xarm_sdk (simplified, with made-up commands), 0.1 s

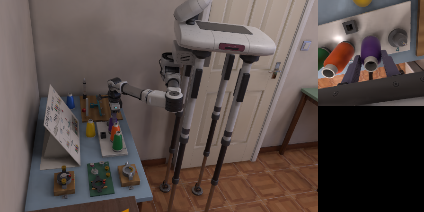R 556 171 113, 0 0 -100, 25 -97 0, 43. Base. Camera 432 1552 998, -8 -87 -49, -99 3 11
arm.set_servo_cartesian([556.1, 171.3, 112.8, 179.9, 0.0, 14.5])
arm.set_gripper_position(333)
base.move(0.0, 0.0, 0.0)

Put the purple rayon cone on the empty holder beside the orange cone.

arm.set_servo_cartesian([555.8, 171.1, 108.6, 179.9, 0.0, 14.6])
arm.set_gripper_position(288)
base.move(0.1, 0.1, 0.0)
